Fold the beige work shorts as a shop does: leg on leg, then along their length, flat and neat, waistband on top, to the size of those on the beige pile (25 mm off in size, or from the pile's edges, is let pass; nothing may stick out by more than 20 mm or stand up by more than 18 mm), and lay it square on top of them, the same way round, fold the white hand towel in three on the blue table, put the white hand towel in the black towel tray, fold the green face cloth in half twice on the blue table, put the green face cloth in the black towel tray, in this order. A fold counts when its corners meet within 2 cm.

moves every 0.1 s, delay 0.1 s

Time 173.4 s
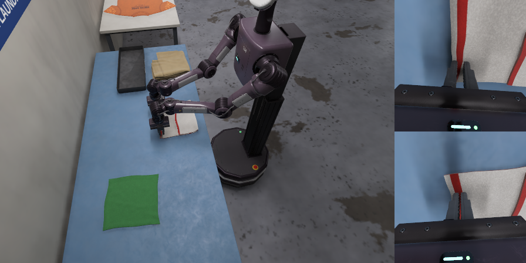C553 R434776500499600499598501521003e514716533 L444776454500600500598500521011e533719456

hold
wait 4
R501499502501500499510 L501499500500500500505
R501495501501500499519 L501496500500500500515
R501495501 L501496499
R502496501500500500530 L502496499500500500524
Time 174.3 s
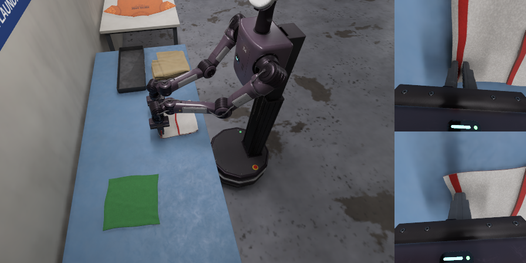C553 R434776500500600500598500522000e513715534 L444776455500600500598500521008e533719456

hold
R502498501500500500528 L502499501500499500511
R502498502 L502499500
L502499500
hold
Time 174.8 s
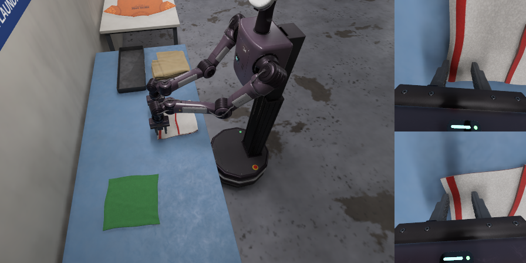C553 R434775500500600500598500521041e513716534 L444775454500600500598500521041e534719455

hold
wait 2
R502500501
R503502501 L501502500
R503504502 L501504500
R503505501 L502504501
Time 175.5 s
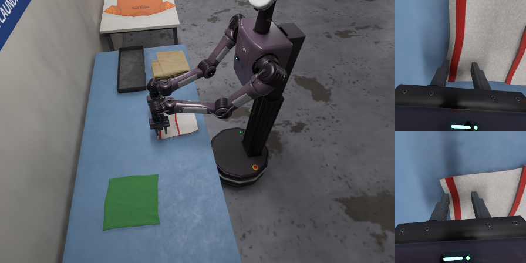C553 R434776501500600500598500522041e513716534 L444776454500600500598500522041e534720455

R502504501 L502504501
R502503501
hold
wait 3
R502502501500501499491 L502504500500500500492
L502503500
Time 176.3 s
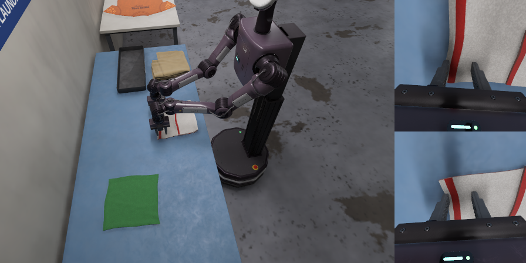C553 R434776501500600500598500522041e514716534 L444776454500600500598500522041e533719456

R502503501500500500500
hold
R502502501500500500503 L502503500500500499503
hold
R501503501501500500497 L502503500500500500497
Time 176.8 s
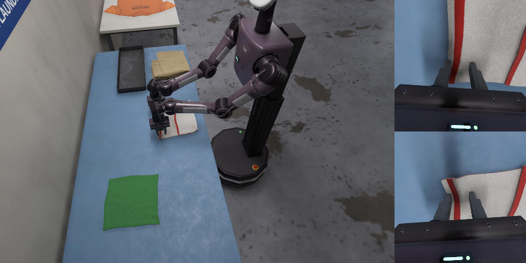C553 R435776500500600500598500521033e514716534 L444776454500600500598500521033e533719456

hold
R502502502500500500500
hold
hold
R501503501
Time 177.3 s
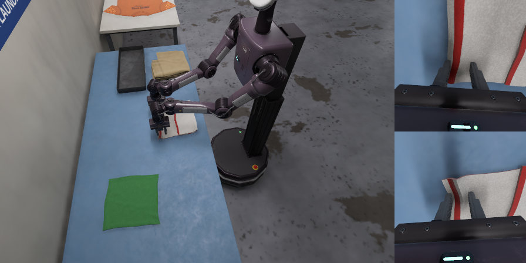C553 R435776501500600500598500521030e514716534 L444776454500600500598500521031e534719456

R501503501500500500494 L502503500500500500492
hold
R501503502500500500494 L501503500500500499496
hold
R502503502501500500495 L502504500499500500493
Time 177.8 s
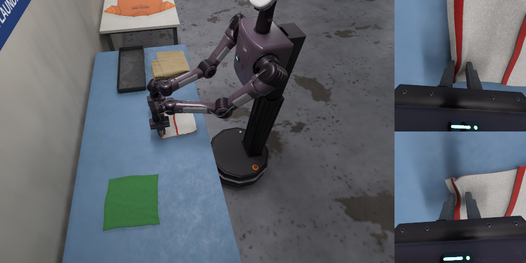C553 R435776500500600500598500521019e514716534 L444776454500600500598500521020e533719456

L502503500
R501503502500500500495 L502503499500500500495
hold
R501503501500500500497 L502503500500500500497
hold
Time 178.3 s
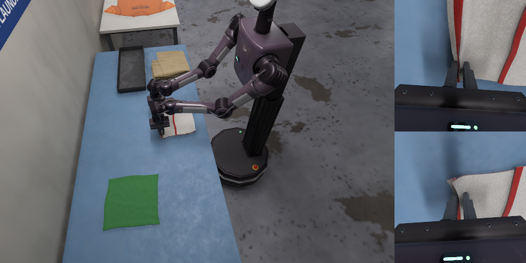C553 R435776501500600500598500521010e514716534 L444776454500600500598500521010e533719456

L501504499
hold
L502504500
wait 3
R501504501
hold
hold
R501503501
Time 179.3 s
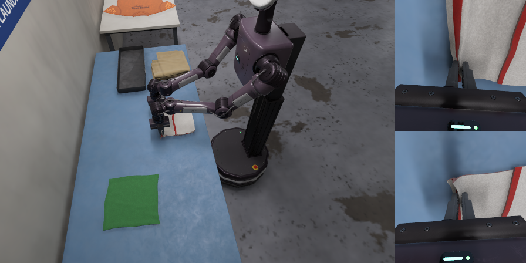C553 R435776500500600500598500521006e514716534 L444776454500600500598500521007e533719456

hold
hold
hold
L502503500
hold
hold
R502504502 L502504499
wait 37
R502503501501501499500 L502503500
R502502501 L502502500
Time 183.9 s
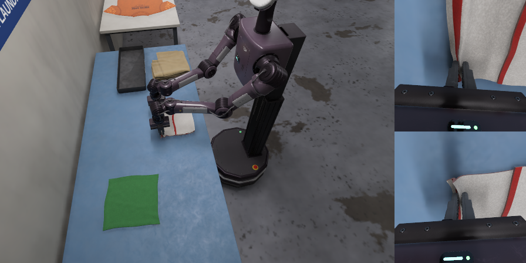C553 R435776500500600500598500521006e514716534 L444776454500600500598500521007e534719456

R502500501 L502500499
R502498501500501500500 L502498500
R502495501500501500490 L502496500
R502492501500501501500 L503493500
R504488502500500502500 L505488501499501501500
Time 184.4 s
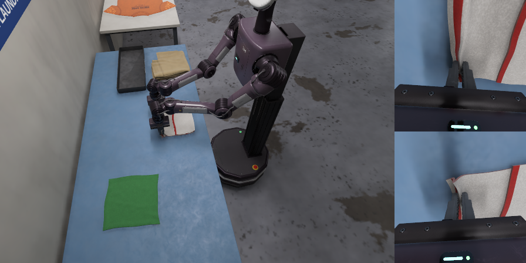C553 R435775500501600501598499520006e513716535 L444775454500600500598500521006e534720455

R507485503500500503500 L507484501499501503490
R509483503499500504500 L509483501499500504500
R510483503499500505500 L510484502499499505500
R512483503499501507500 L511484503499500507500
R514484504498501508500 L513484502498500508500
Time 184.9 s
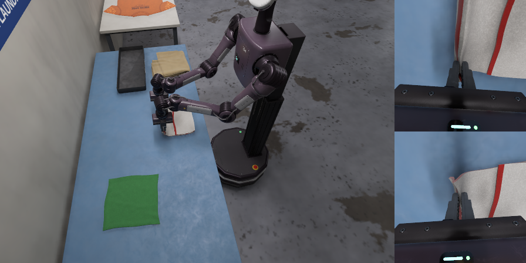C553 R438767501493600499598507520005e516721541 L448767455493600498598508521005e539724453

R516485504498500508500 L516485503498500508500
R517487504498500508500 L517487503498500509500
R517491504498500511500 L517491503497500511500
R518493504498500513500 L518493504497501512500
R520494504498500513500 L519494504497501513500
